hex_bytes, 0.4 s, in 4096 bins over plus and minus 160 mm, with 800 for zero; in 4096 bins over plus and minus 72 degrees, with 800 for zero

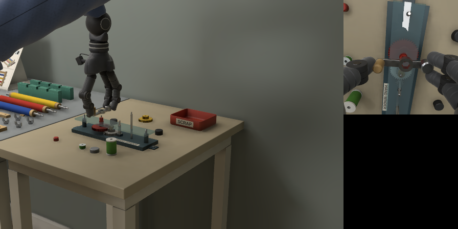R -219 411 1436, -1 100 1, 51 0 86, 74, tips 0 -48 177, 15 48 178, -15 50 178. Base. Camera 506, 1 29 96, 100 -2 0

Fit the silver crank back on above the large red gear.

80480682D8008008009BB800800800800800800800800800800800800
